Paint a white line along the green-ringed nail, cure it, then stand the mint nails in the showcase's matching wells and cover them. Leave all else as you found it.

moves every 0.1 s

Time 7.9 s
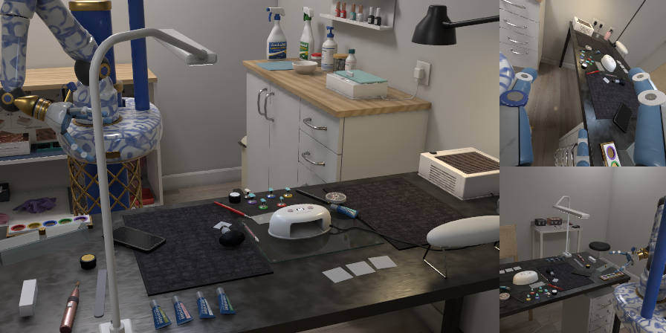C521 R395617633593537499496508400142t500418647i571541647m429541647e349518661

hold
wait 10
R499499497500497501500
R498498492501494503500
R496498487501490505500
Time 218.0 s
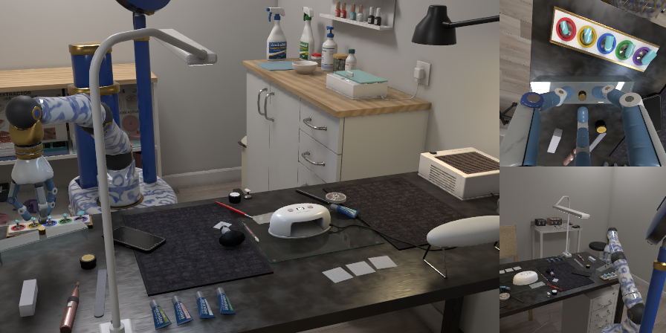C521 R373645559500600500600500508034t500475646i521512646m478513647e393608633

R505513491
R502514496
R500512500
R500509500
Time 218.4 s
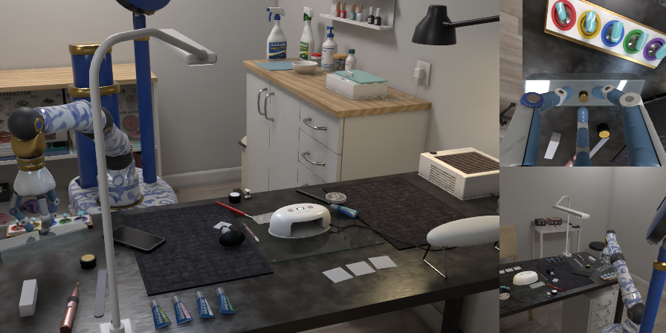C521 R375652556500600500600500508034t500475646i521512646m478513647e394610631

R500505500
hold
hold
Rt500502500i498499500m502499500
Rt500505500i496498500m504498500
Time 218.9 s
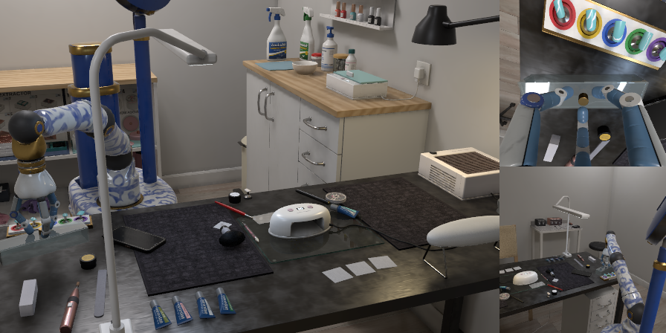C521 R375653556500600500600500508032t500476646i521512646m479512647e395610632

hold
Rt500505500i496498500m504498500
Rt500505500i496498500m504497500
Ri496498500m504497500
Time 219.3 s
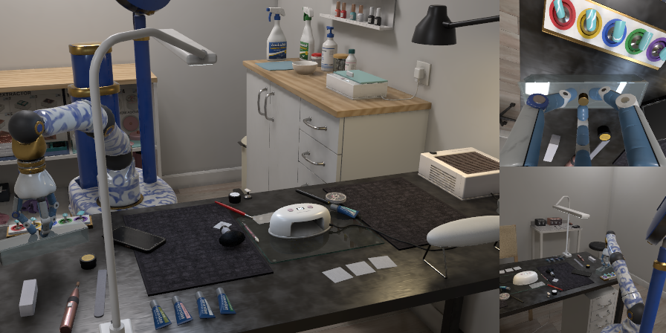C521 R375653556500600500600500508021t500482646i516510646m484509647e395610632

Rt500505500i496498500m504497500
Rt500505500i496498500m504498500
Ri496497500m504498500
Rt500505500i496497500m500501500
Rt500502499i498498499m503498498
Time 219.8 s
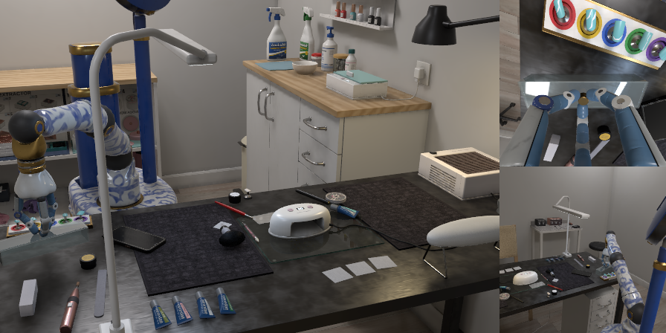C521 R375653556500600500600500508013t500487647i512508647m486508647e395610632

Rt500505497i494496496m508496496
Rt500507495i490494493m512493493
Rt500505497i493496496m509495496
Rm508496496
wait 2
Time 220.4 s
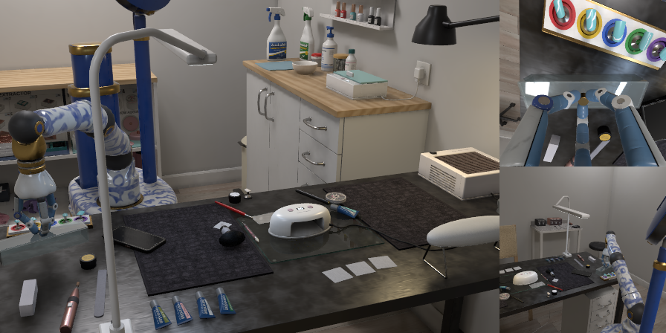C521 R375653556500600500600500508011t500487646i512507646m487507646e395610632

R500494500
R500488500t500506498i492496496m508496496
R500479500
R500474501t500506497m509495496
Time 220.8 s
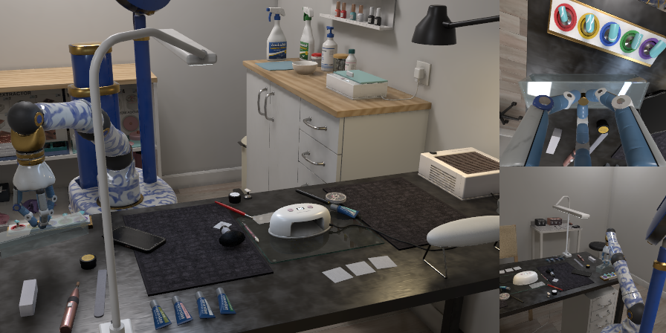C521 R375646555500600500600500508011t500488646i512507646m487507646e392611631

R499477507500504500500t500507496i491495495m510495495
R499484514500508500500i490495494m511494494
R500491521500511500500e525472522
R498496524500512500500e527471525
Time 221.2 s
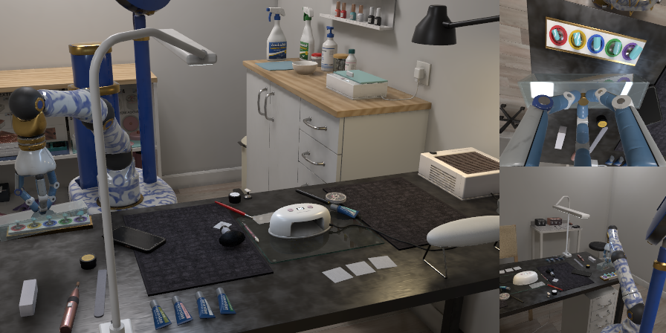C521 R374641562500600500600500496011t500488646i512507646m487507646e394605635

R498498525500513500500i490495495
R498499523500512500500
R499499517501509501500
R499499511501506501500
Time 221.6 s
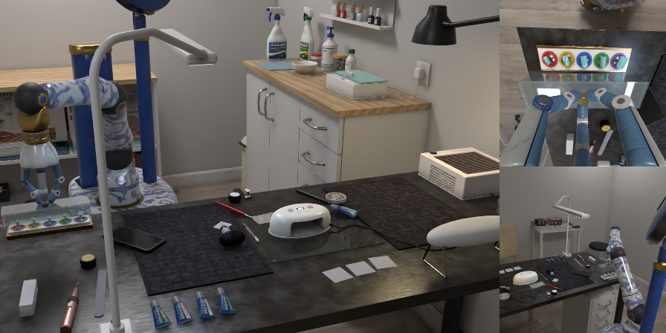C521 R374641571500600500598500480011t500488646i512507646m487507646e402596645

hold
hold
R500500500
hold
hold
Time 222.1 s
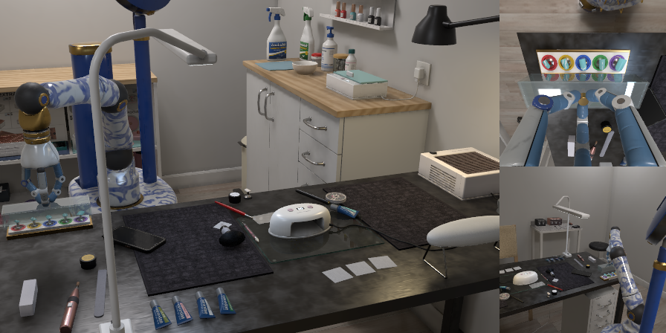C521 R374641571500600500598500479011t500488646i512507646m487507646e402595646

hold
R499499504
R497499509
R495499513499500500500
R494500515
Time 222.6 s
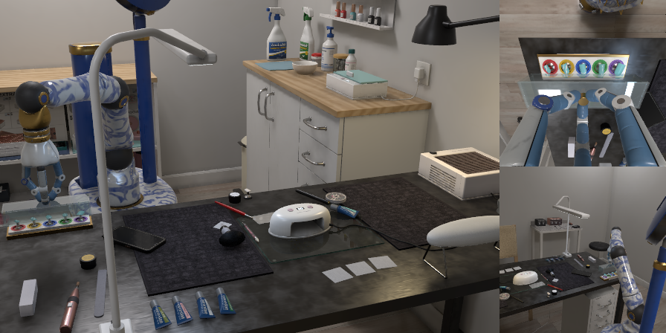C521 R372641575500600500598500479011t500488646i512507646m487507646e403593649

R495499516
R495500515
R496503511
R497507507499500500500
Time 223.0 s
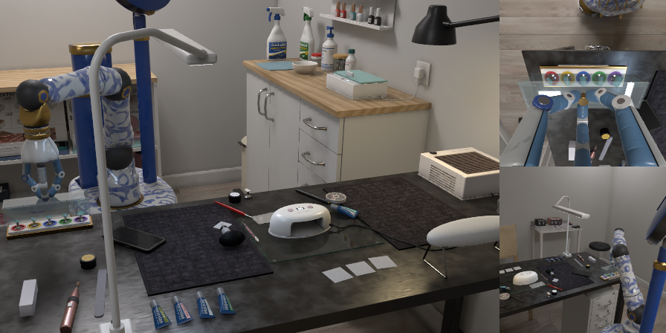C521 R370641581500600499598500479011t500488646i512507646m487507646e404588655

R499509503
R500509501
R500508500
R500506500
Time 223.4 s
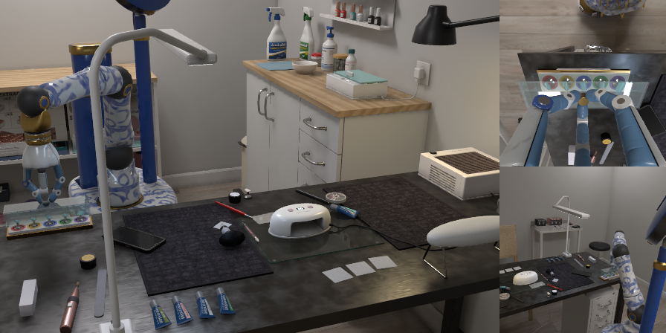C521 R370646581500600498598500479011t500488646i512507646m487507646e404588656

R500503500
hold
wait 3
R501500500
R501501500
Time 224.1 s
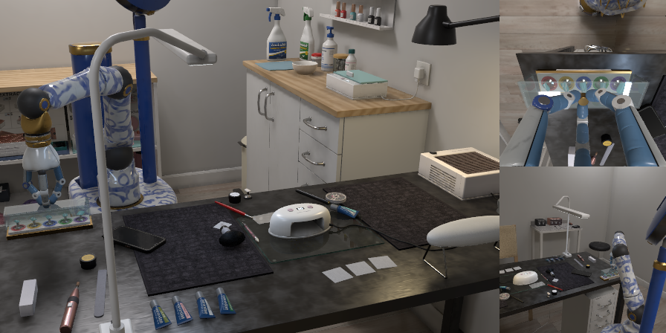C521 R370647581500600498598500479011t500488646i512507646m487507646e404588656

R501502500
hold
R500502500
R500502500
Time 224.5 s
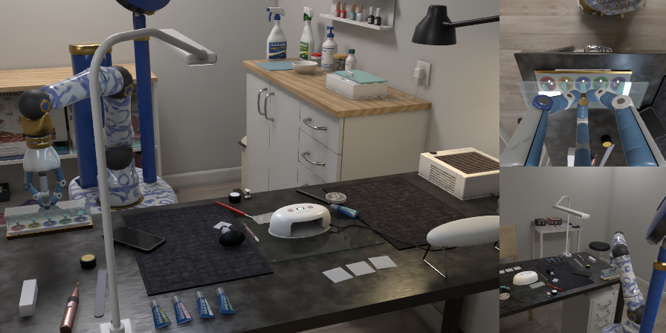C521 R370648581500600498598500479011t500488646i512507646m487507646e404588656

R500503500
R500503500
R500503500
R500503500e504502498
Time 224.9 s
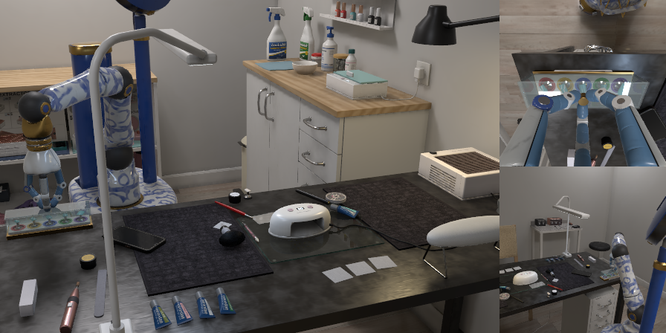C521 R370649581500600498598500479011t500488646i512507646m487507646e405588656

R500502500
R501501500
Ri489496495
R500500500
hold
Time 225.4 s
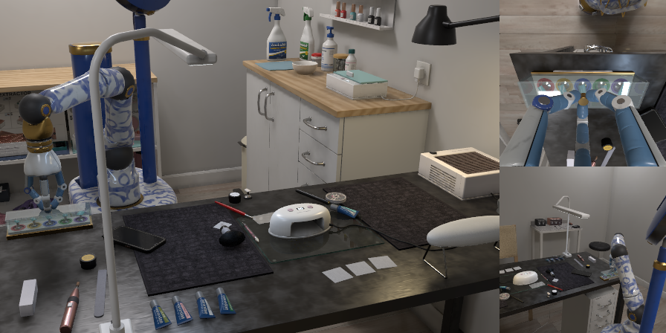C521 R371650581500600498598500479011t500488646i512507646m487507646e406588656

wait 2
Rt500504498i494498497m506497497
Rt500501500i499500500m501500500
Rt500499500i501500500m499500500
Rt500498500i501501500m499501500
Rt500498499i502501499m498501499
Rt500497500i502501500
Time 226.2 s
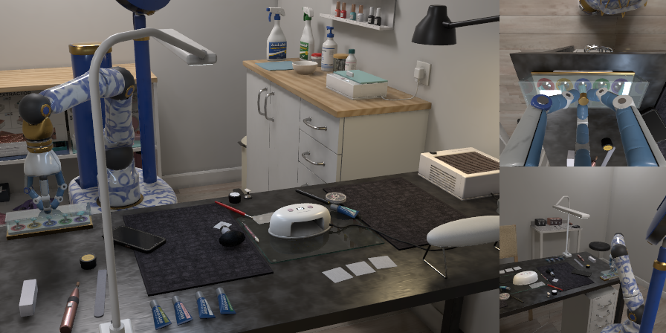C521 R371650581500600498598500479015t500486646i513508646m485508647e406588656

Rt500491500i508504500m493504500
Rt500491501
hold
Rt500497500
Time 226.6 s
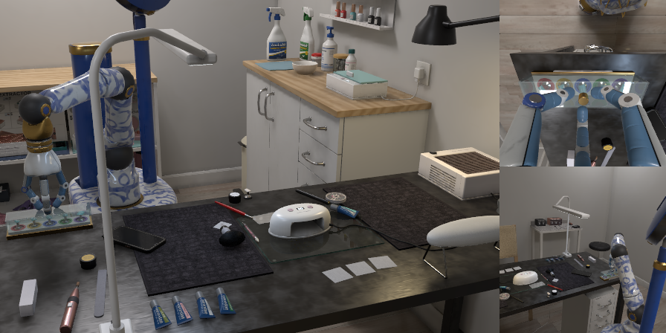C521 R371650581500600498598500479031t500477646i520512646m479511646e406588656

Rt500498500m499501500
hold
R500497500
R500492500
R499483501t500494500i505503500m495503500
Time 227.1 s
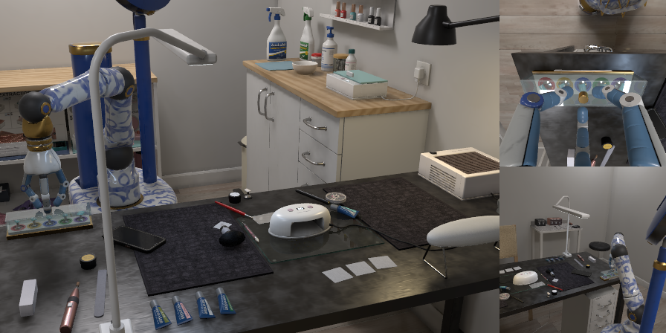C521 R371648581500600498598500479034t500475646i521512646m478512646e405588656

R499473502499500500500t500489500i510506500m490506500
R498470506495500498500t500484500i514508500m486508500
R496474512489500496500t500487500i512507500m488507500
R494479518485500495500
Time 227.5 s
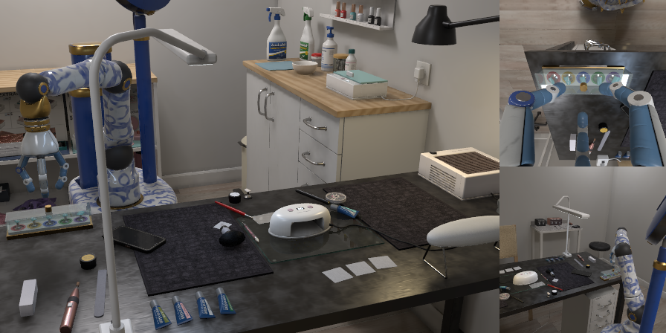C521 R370637584503599490598495479062t500460647i533519646m466519647e402583664

R494483519484500494500
R494485518484500494500
R494487517486500495500
R495490514489500496500
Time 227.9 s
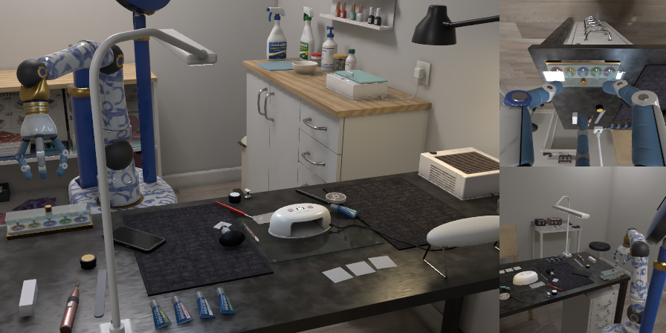C521 R367630591510594467597483482069t500457647i537521646m463521646e391574687

R497494509492500497500
R500496504496500498500
R500498501
R500500500500500500500
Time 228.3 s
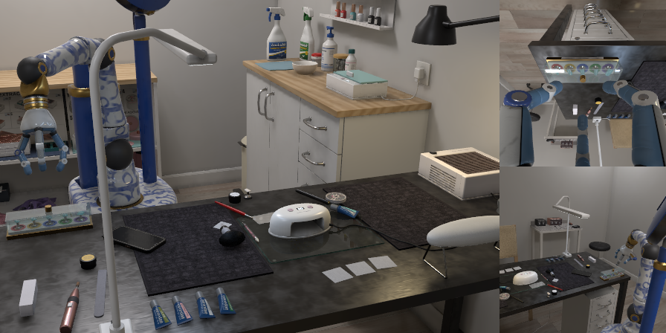C521 R367629593513591460596479483069t500457647i537521646m463521646e384574695

hold
hold
hold
hold
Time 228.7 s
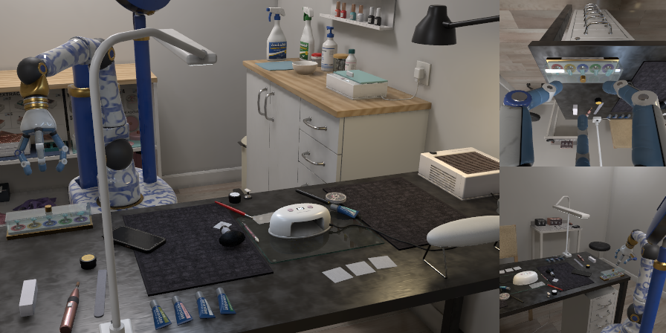C521 R367629593513591460596479483069t500457647i537521646m463521646e384574695

hold
hold
hold
hold
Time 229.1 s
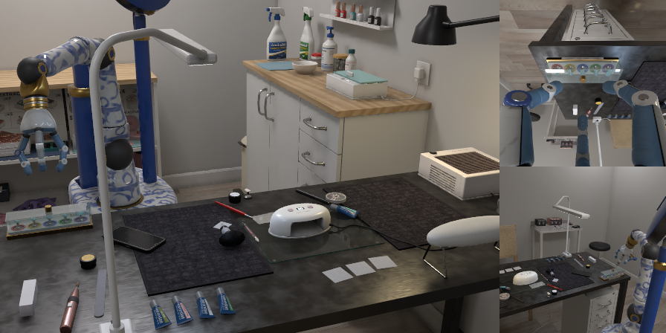C521 R367629593513591460596479483069t500457647i537521646m463521646e384574695

hold
hold
hold
hold
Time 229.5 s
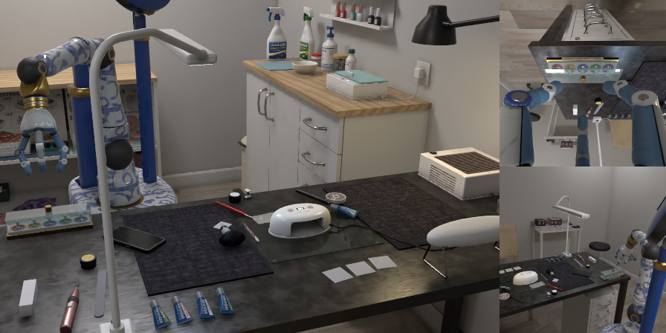C521 R367629593513591460596479483069t500457647i537521646m463521646e384574695

done
